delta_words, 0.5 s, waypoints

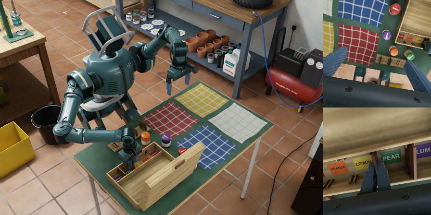R -154 1289 1057, 0 100 1, -73 1 -68, 4. L 78 952 1255, 0 100 0, -73 0 -68, 110. Base. Camera 1333, 0 65 76, 100 0 0

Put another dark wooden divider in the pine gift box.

R tipaway 0 open 24 B500500500
